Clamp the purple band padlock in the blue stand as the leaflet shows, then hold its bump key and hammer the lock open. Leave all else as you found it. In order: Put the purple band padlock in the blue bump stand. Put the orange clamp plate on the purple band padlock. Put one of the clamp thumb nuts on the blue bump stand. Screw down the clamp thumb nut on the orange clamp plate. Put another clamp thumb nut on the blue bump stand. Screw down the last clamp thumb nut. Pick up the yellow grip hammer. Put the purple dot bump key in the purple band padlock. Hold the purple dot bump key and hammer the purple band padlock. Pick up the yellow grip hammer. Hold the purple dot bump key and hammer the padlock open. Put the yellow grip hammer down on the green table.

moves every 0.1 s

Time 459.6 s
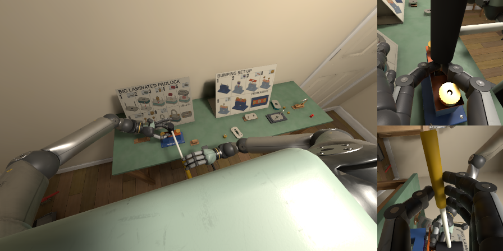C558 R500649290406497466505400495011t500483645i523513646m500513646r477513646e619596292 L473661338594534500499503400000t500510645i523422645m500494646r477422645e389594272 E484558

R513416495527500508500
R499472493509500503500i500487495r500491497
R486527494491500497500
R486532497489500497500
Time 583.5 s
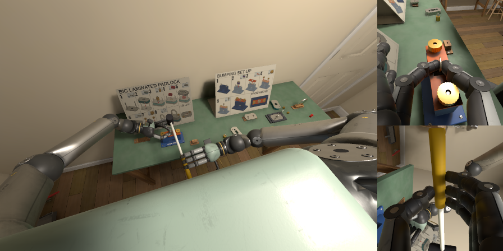C558 R497638289406515469492403476012t500484644i523515646m500514646r477513646e626578298 L472662339594534502500504400000t500509645i523422645m500494646r477423645e390597272 E484558

R494520500
hold
hold
hold
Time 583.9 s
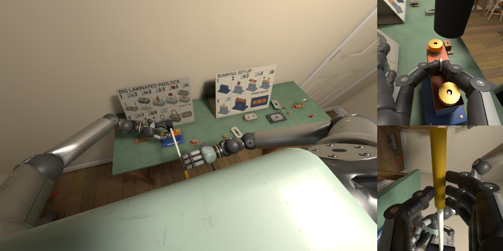C558 R496643288406515468490402483012t500484644i523515646m500514646r477513646e624582298 L473662338594534501500504400000t500509645i523422645m500494646r477423645e390597271 E484558

hold
R499476500508500503500
R496448500517500507500
R487419502526500510500e514466499
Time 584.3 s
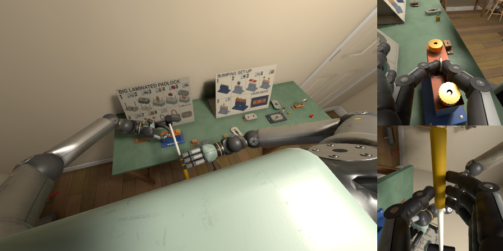C558 R495632289406514470495404471012t500484644i523515646m500514646r477513646e627577296 L473662338594534501500503400000t500509645i523422645m500494646r477423645e390597271 E484558

R480412503529500510500
R487470498510500504500
R500547493485500496500 Lt500490495m500510496
R509591498470501491500i500489495m500489496r500489495
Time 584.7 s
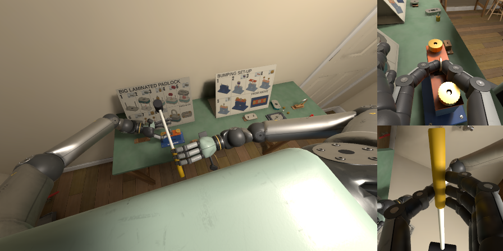C558 R491621289405514472499409459012t500484644i523514646m500514646r477513647e628574298 L473662338594534501500504400000t500509645i523422645m500494646r477423645e391597271 E484558

R513606505465501489500
R514587506472500490500
R515510502497500498500i500487495r500492497e503495500
R515429497524500507500i500490496r500489496e532449490
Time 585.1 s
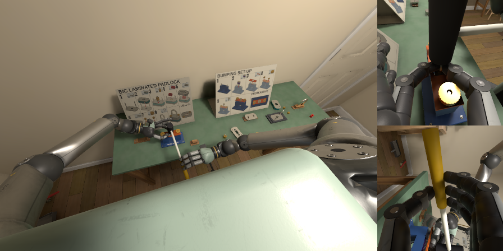C558 R497649290406513468490401490012t500484644i523515645m500514646r477513646e622585299 L473661338594534501500503400000t500509645i523422645m500494646r477423645e390597270 E484558

R508429494524500507500
R495497493501500500500i500487495r500492497
R488539497487500496500
R491530499490500497500
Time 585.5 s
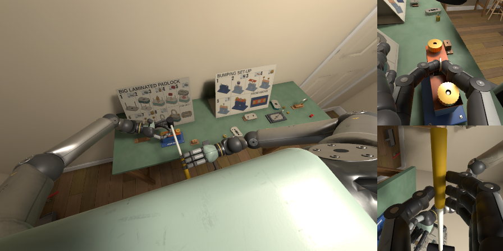C558 R496641289406514469492402481012t500484644i523515646m500514646r477513646e624581299 L472662339594534501500504400000t500509644i523422645m500494647r477423645e390597271 E484558

hold
R500500497
hold
R500489498504500502500
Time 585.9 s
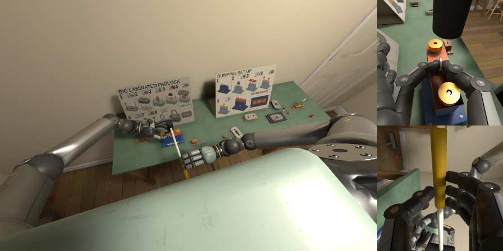C558 R496643289406514469491402483012t500484644i523515646m500514646r477513646e624582299 L473662338594534501500504400000t500509644i523422645m500494647r477423645e390597271 E484558

R500467497512500504500
R495439498521500507500
R484412502530500510500
R483431501523500508500
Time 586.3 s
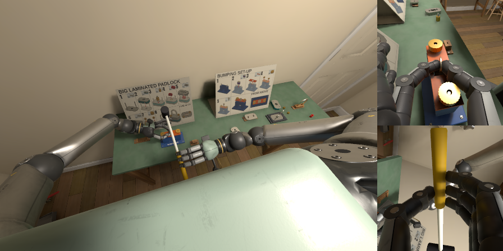C558 R493618289405513473500410456012t500484644i523515646m500514646r477513646e629571296 L473662338594534501500504400000t500509644i523422645m500494647r477423645e390597271 E484558

R494505494499500500500
R504568496478500494500e484530510
R510598502468500490500
R513609507465500488500
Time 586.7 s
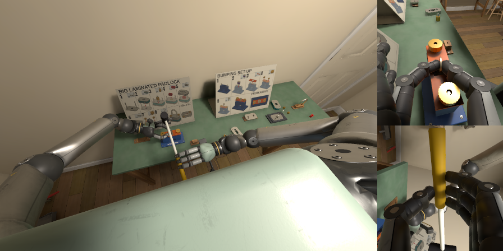C558 R493638289406513470494403476012t500484644i523515645m500514646r477513646e624581299 L473661338594534501500504400000t500509644i523422645m500494647r477423645e390597271 E484558

R514558504
R514473498509500502500
R513415495528500508500i500491497r500487495
R503452493516500505500i500487495r500492497
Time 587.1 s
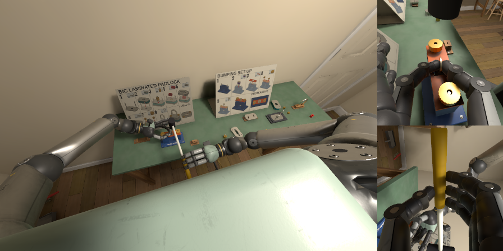C558 R499635289406513470494403475012t500484644i523515646m500514646r477513646e628576296 L473661338594534501500503400000t500509644i523422645m500494647r477423645e390597270 E484558

R491520494494500498500e488516508
R488539498487500496500
R494519500
hold
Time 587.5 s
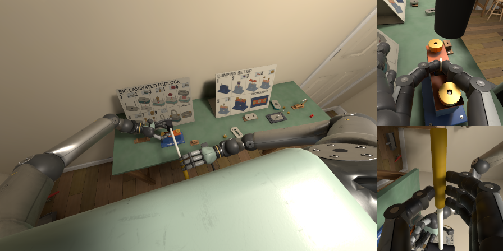C558 R496643288406513469491402483012t500484644i523515646m500514646r477513646e624582298 L473662338594534501500503400000t500509644i523422645m500494646r477423645e391597270 E484558

hold
hold
hold
R498475500508501503500
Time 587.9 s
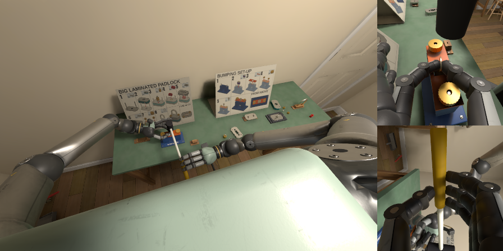C558 R496644288406514469491402483012t500484644i523515646m500514646r477513646e624582298 L473662338594534501500504400000t500509644i523422645m500494647r477423645e390597271 E484558

R496447501517501506500
R490420503527501509500
R484415504529500510500
R490472498510500504500
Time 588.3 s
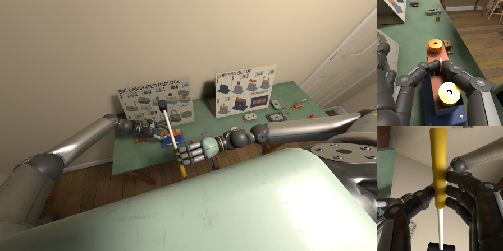C558 R492613290404512474502413451012t500484644i523515645m500514646r477513646e630570296 L473662338594534501500504400000t500509644i523422645m500494647r477423645e390597271 E484558

R500548494485500496500e488523508
R507591499470500491500i500489496m500488495r500489496e478540512
R510607505465500489500
R512589506471500490500
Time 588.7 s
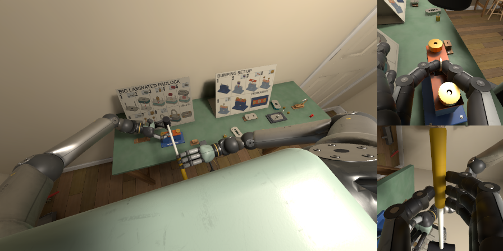C558 R494645290406513470492402484012t500484644i523515646m500514646r477513646e622584299 L473661338594534501500503400000t500509644i523422645m500494647r477423645e390597271 E484558

R511508500497500498500
R511429496523500507500i500491497
R506428493524500507500
R496496494502500500500i500487495r500492497
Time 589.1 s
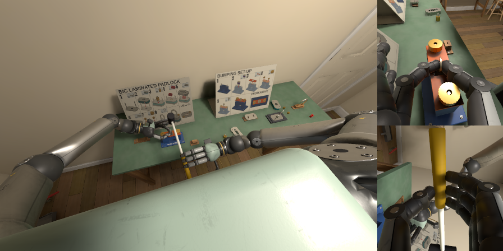C558 R498633289405513471495404472012t500484644i523515646m500514646r477513646e628575296 L473661338594534502500504400000t500509644i523422645m500494647r477423645e390597271 E484558

R491537498488500496500e483525511
R494527499491500498500 Lt500491496m500512495
R498508499
hold
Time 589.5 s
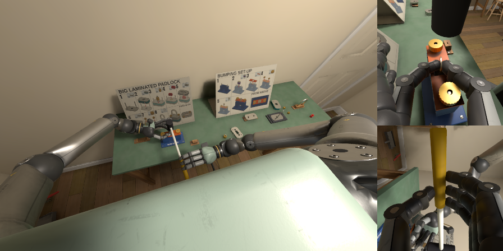C558 R496643289405513470492402483012t500484644i523515646m500514646r477513646e624582298 L473661338594534501500503400000t500509645i523422645m500494647r477423645e390597270 E484558

hold
hold
R500476499508500502500
R499449499517500506500
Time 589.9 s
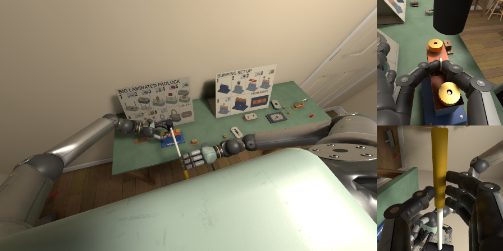C558 R496639288405513471493402479012t500484644i523516646m500514646r477512646e625580298 L473661338594534501500503400000t500509645i523422645m500494647r477423645e390597271 E484558

R491421502526500509500
R484414503529500510500
R490475498509499503500
R500548494484500496500e487523509
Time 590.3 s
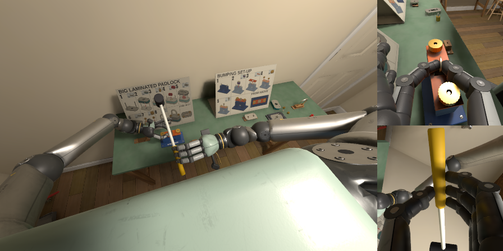C558 R492614290404512474502413452012t500484644i523514645m500514646r477514647e630570296 L473661338594534501500504400000t500509644i523422645m500494647r477423645e390597271 E484558

R507592499470500491500i500490496r500489495
R511606506466500489500
R511587506472500490500
R511509500497500498500i500488496r500491497
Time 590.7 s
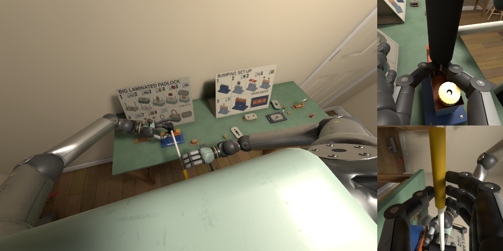C558 R496654290406512468489401495012t500484644i523513645m500514646r477515646e619588299 L473662338594534501500503400000t500509645i523422645m500494647r477423645e390597271 E484558

R511429496523501507500i500491497r500487496
R507427493524500507500
R497493493503500500500i500487495r500492497
R491535497489500496500e483524511
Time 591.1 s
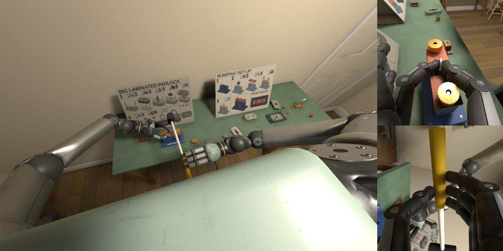C558 R498636289405513471494403475012t500484644i523515646m500514646r477513646e627577297 L472662339594534502500504400000t500509644i523422645m500494647r477423645e390597272 E484558

R493527500491500497500
R497507500
hold
hold
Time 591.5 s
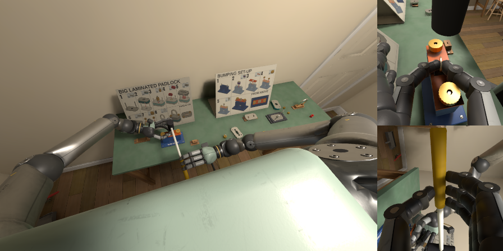C558 R496643289406513470492402483012t500484644i523515646m500514646r477513646e624582298 L473662338594534501500504400000t500509645i523422645m500494647r477423645e390597271 E484558

hold
R500476499508499503500
R499449499517499507500
R490422501526499510500
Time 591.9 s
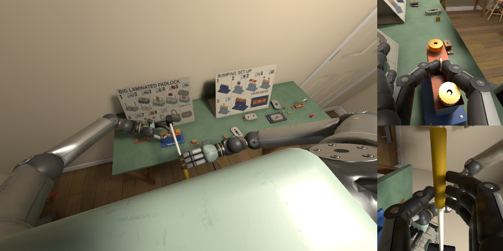C558 R496633289405512471496404472012t500484644i523515646m500514646r477513646e627577297 L473662338594534501500503400000t500509645i523422645m500494647r477423645e390597271 E484558

R482416502528499510500
R488474497509500503500
R500549494484500495500
R508590499470500491500i500490497r500489496e478539511
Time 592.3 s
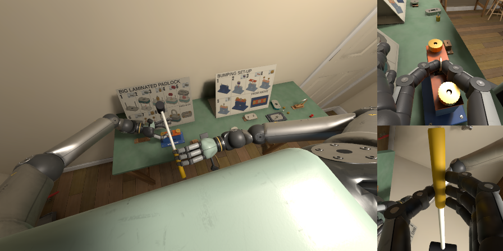C558 R492623289405512472500408461012t500484644i523515645m500514646r477513646e628575298 L473662338594534501500504400000t500509645i523422645m500494647r477423645e391597271 E484558

R512601506467500489500e472544511
R513590507471500490500e473541507
R513516501495500498500e500501500
R513433497522501506500i500492497r500486495
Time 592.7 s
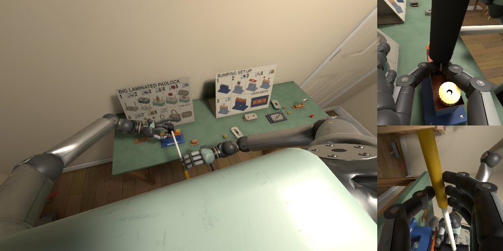C558 R497652290406511467491401493012t500484644i523513646m500514646r477515647e620587299 L473661338594534501500503400000t500509645i523422645m500494647r477423645e390597270 E484558

R509422493525501507500
R497484492506500501500i500487495r500492497
R489532496490500497500
R491530499490500498500
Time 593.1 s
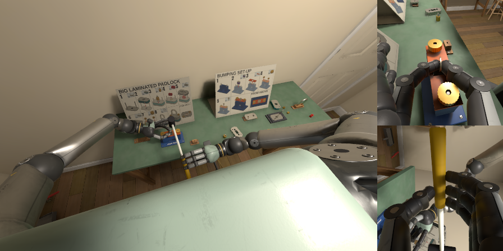C558 R497641289406512470493402481012t500484644i523515646m500514646r477513646e625580298 L472661339594534502500504400000t500509644i523422645m500494647r477423645e390597271 E484558

hold
R500500498
hold
Lt500486493i500498499m500518491r500497499
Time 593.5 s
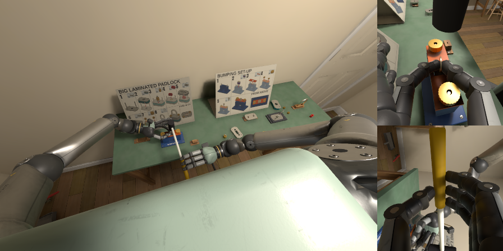C558 R497643289406512469493402484012t500484644i523515646m500514646r477513646e624582298 L473661338594534501500504400000t500509645i523422645m500494647r477423645e390597271 E484558

Lt500479489i500497499m500528483
Lt500477487i500498499m500531480r500498500
Li500501500r500501500
Lr500502501
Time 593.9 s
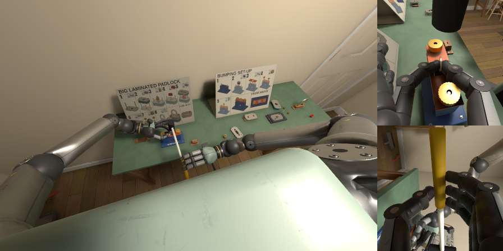C558 R497643289406512469493402484012t500484644i523515646m500514646r477513646e624582298 L473661338594534501500504400000t500508644i523422644m500495646r477421645e390597271 E484558

Li500501501
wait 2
L501500497500490500500
L501500495500479500500
L500500494500475500500
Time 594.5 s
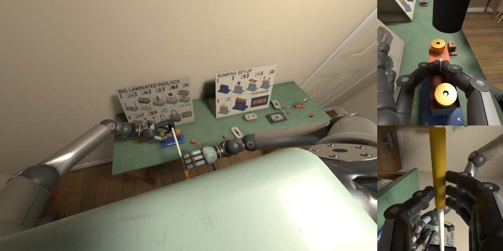C558 R497643288406512469493402484012t500484644i523515646m500514646r477513646e624582298 L473661338593534515515504401000t500508644i523422645m500495646r477422645e386602259 E484558

L500499494500477500500e489517450
L500499496500486500500
hold
L500499499500499499500
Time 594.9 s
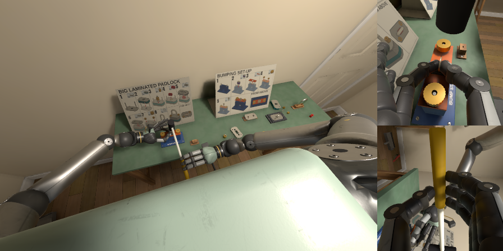C558 R497643289406512469493402484012t500484644i523515646m500514646r477513646e624582298 L473661337587535534535504407000t500507644i523422645m500494647r477422645e383606247 E484558

Lt500479488i500501500m500532479r500501500
L499499499500501500500
L500500500500510500500
L500500502501519500500
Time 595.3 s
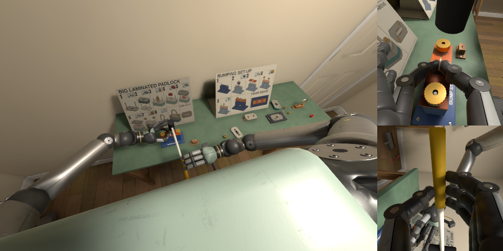C558 R497643289406512469493402484012t500484644i523515646m500514646r477513646e624582299 L473661338589534530530503405000t500507644i523423645m500494647r477423645e384606250 E484558

L500500503500524500500
L500500503499523500500
L500499502500514501500
hold
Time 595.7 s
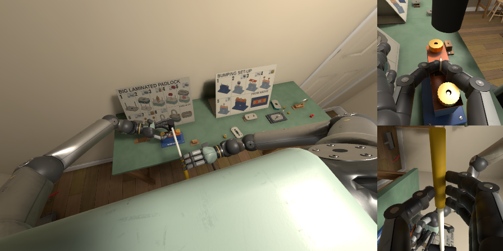C558 R497643289406512469493402484012t500484644i523515646m500514646r477513646e624582298 L473661338594534502501503400000t500508644i523423645m500495646r477423645e390598269 E484558

hold
L499499499500500500500
hold
L500499499500499500500
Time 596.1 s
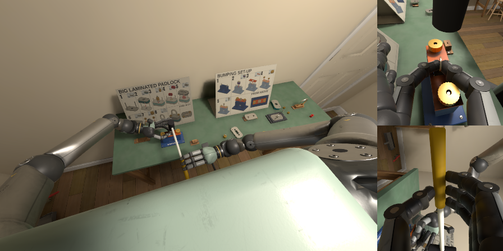C558 R497643289406512469493402484012t500484644i523515646m500514646r477513646e624582298 L473661338594534502501503400000t500508644i523423645m500495646r477423645e390597270 E484558

L500500498500492500500
L500500496500484500500
L500500495500479500500
L500500495500478500500
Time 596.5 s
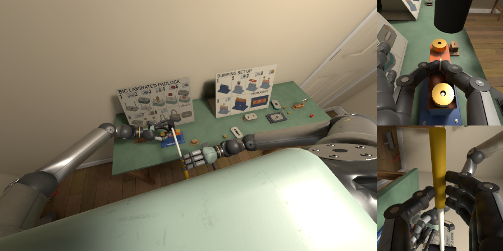C558 R497643289406512469493402484012t500484644i523515646m500514646r477513646e624582298 L473661338592534520520503402000t500508644i523423645m500495646r477423645e386604256 E484558

L500499496500486500500
hold
hold
hold
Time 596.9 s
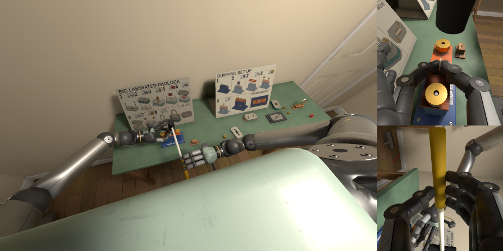C558 R497643289406512469493402484012t500484644i523515646m500514646r477513646e624582298 L473661337589535531532503405000t500507644i523423645m500494647r477423645e384607248 E484558

hold
hold
hold
L499499498
hold
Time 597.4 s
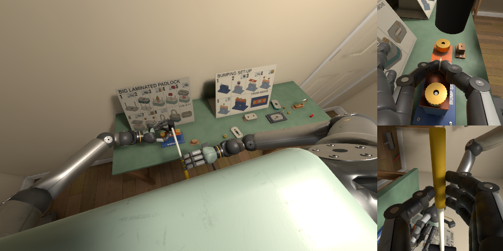C558 R497643289406512469493402484012t500484644i523515646m500514646r477513646e624582298 L473661337589534531532503405000t500507644i523423645m500494647r477423645e384607248 E484558

hold
R510499501
R521499504
R529499506
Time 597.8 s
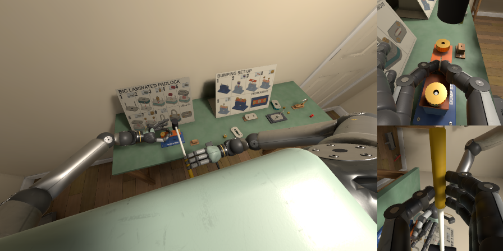C558 R503643290406512469493402484012t500484644i523515646m500514646r477513646e626579297 L473661337589534531532503405000t500507644i523423645m500494647r477423645e384607247 E484558

R534499508
R539502513500499500500
R542505517499499499500
R542507521499500499500
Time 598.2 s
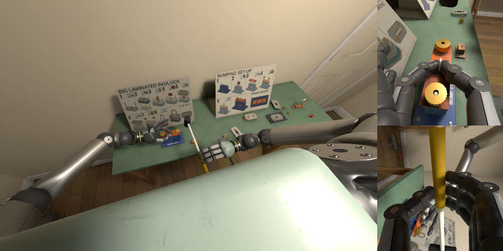C558 R520645297406513469492401485012t500484644i523515646m500514646r477513646e631571293 L473661337589534531532503405000t500507644i523423645m500494647r477423645e384607248 E484558

R542510524498500499500
R542510525498499500500
R542510525498499499500
R541510525
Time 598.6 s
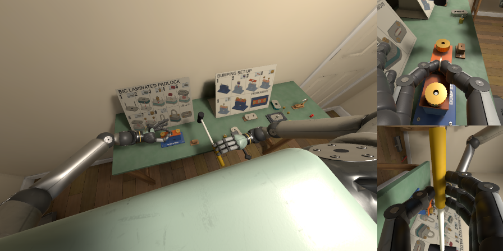C558 R539650308406513468490401489012t500484644i523515646m500514646r477513646e632568292 L473661337589534531532503405000t500507644i523423645m500494647r477423645e384607247 E484558

R540511526498500499500
R537512529497500499500
R532514533495501498500
R520515538493503498500
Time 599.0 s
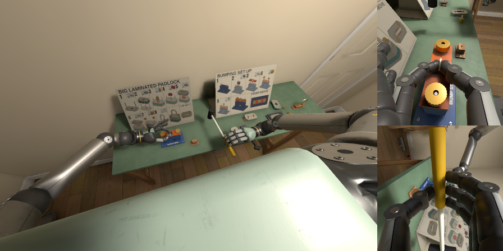C558 R555655322406513468488401496012t500484644i523515646m500514646r477513646e629571296 L473661337588535531532503405000t500507644i523423645m500494647r477423645e384607247 E484558

R511517541492505497500
R504520537495504492500
R499522528499503487500
R495520514504501484500
